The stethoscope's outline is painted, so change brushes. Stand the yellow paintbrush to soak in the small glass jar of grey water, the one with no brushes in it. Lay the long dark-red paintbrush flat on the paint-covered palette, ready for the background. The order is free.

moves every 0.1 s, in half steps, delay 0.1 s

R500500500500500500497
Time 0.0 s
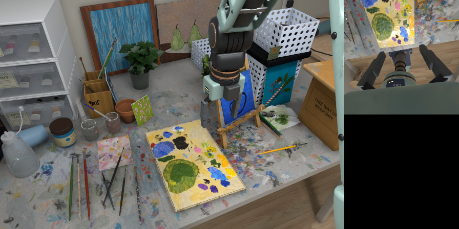C541 R527620378500600500593500538080e536489315

R487502499
R465506499500500500491
R435518499
R410530500500502500493
R394542499
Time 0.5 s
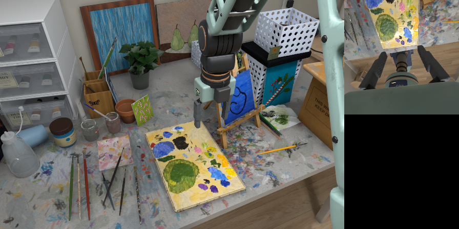C541 R522621377500600500593500538071e534490316

R387546499500504500491
R385550498
R385552498500504500492
R385554498
R388556497502504501491
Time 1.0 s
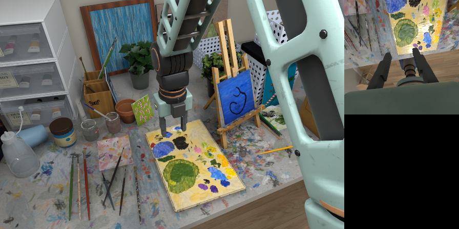C541 R494633377500600500594500535047e519498322

R388558497
R390558498502504501492
R388560500
R390560498500502500493
R390562498500502500500
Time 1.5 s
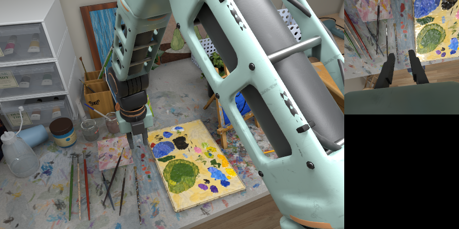C541 R469646377500600500594500533025e501511326

R391562497500504500500
R392564498
R394566499501504503500
R396568500
R397570498
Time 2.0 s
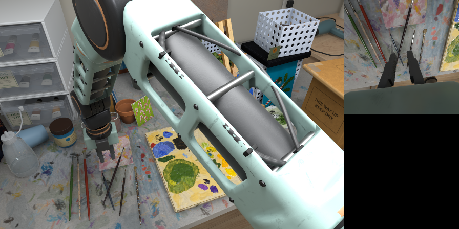C541 R444661377500600500595500530022e485528327

R407568497502502501500
R423562498
R443554500
R461546501
R477534499
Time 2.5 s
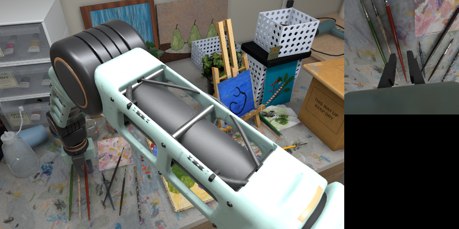C541 R427674376500600500596500529022e474548327

hold
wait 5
R500498500
hold
hold
R502500501500500500494
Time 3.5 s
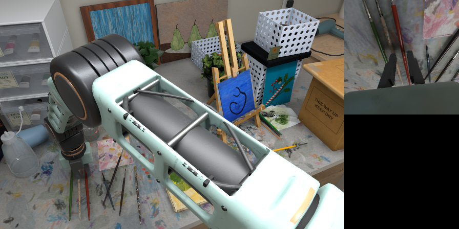C541 R424678376500600500596500529022e472553327

R502504501
R503508502
R505510503
R505510503498500499500
R506512502
R503512499
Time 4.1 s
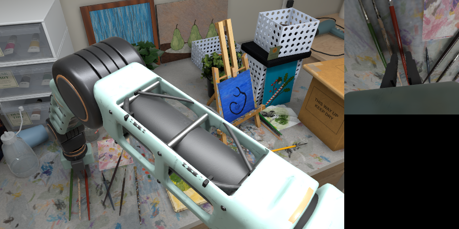C541 R425680377500600500596500529016e472555327

R503512499
R500512500
R500512500
R500512500
R500510500
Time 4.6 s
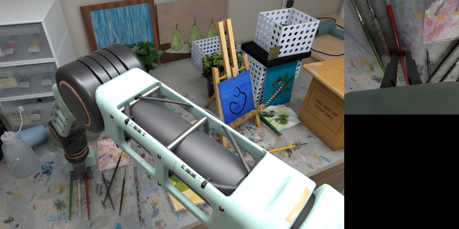C541 R425683377500600499596500529016e472558328

R500498500
hold
hold
hold
hold
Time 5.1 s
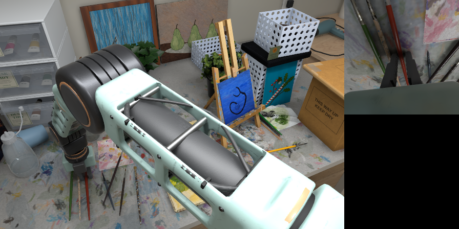C541 R425683377500600500596500529016e472558328

hold
R501500498
R501502498500500500484
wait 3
R500502500
hold
hold
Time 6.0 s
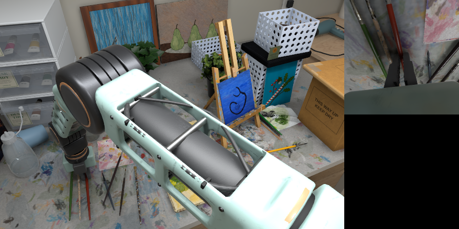C541 R425684377500600499596500529007e472558328

hold
R500488500
R504472500
R518454505
R541444510
R573448516
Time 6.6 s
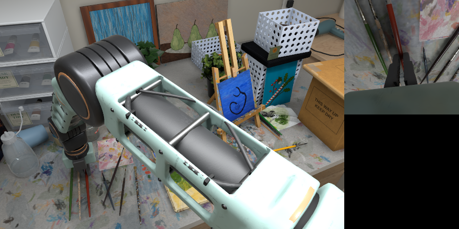C541 R427679377500600500596500529007e473554328

R598456522500498500500
R614470525
R619478526
R620486524500498500500
R621490525
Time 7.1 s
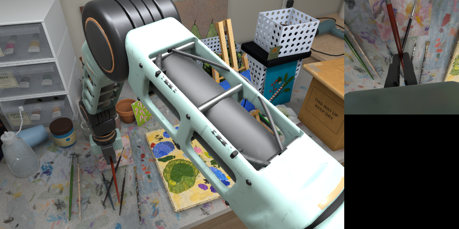C541 R450671383500600500595500530007e484539333

R620496527
R620498527500498500500
R620502527
R622504528
R619510529500498500500
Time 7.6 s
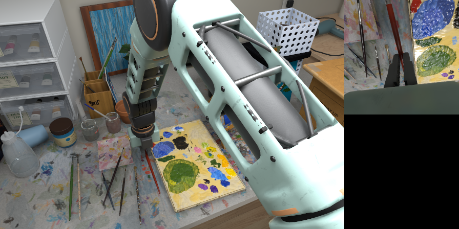C541 R477670389500600500595500532007e500532340

R616514526
R602518522
R586520517
R563524512
R544524509501498498500
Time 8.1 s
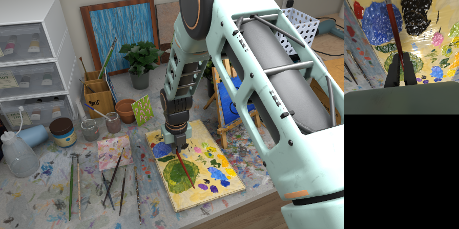C541 R500674394499600500595501533007e516533347

R523518505
hold
R504500500
hold
hold
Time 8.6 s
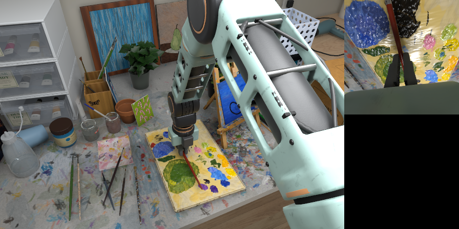C541 R504677395500600500594500533007e519535349

R498506499
R497516498499500502500
R498520499
R500516500
R500510500
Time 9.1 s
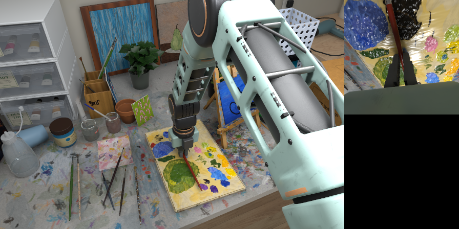C541 R505680395500600499594501533007e519537350

R500504500500500500510
R500502500500500500507
hold
hold
R500498500
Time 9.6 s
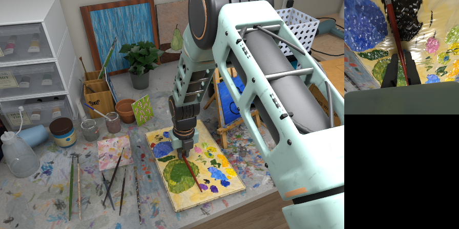C541 R505681395500600499594501533014e519539350

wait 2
R500486500
R501468498
R507440500499490497500
R517420499499478494500
R541402502495466492500
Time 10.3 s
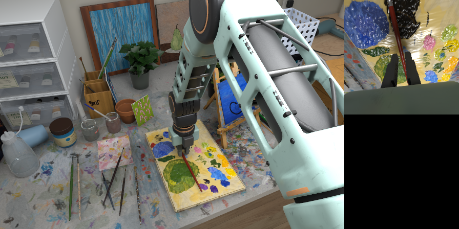C541 R505676395500600499594500535014e520535349

R565398501495456490503
R592406504493448488500
R610422506492444486504
R626442507491440485500
R634460509491438485500
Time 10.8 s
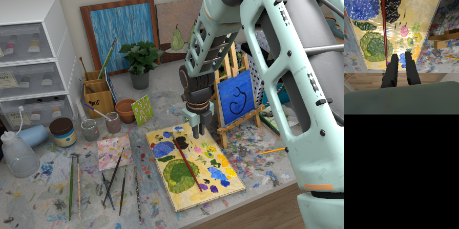C541 R520655396508600497576495564018e529519343

R638476510492436486500
R639492508492436486503
R638506510492436486500
R637518512491438485500
R635534512492440486500
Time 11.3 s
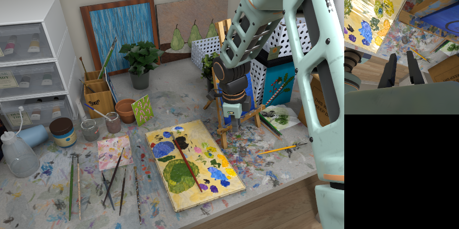C541 R551650398521598498536494593021e543516342

R629548513492440486500
R618566511494444487500
R604578512496448488500
R582584509496458491500
R560580507497468493500
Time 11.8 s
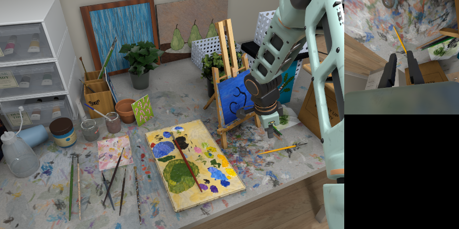C541 R579662401530595505491498600021e555525347

R537570505499482494500
R523556505
R511534502
R504514500
hold
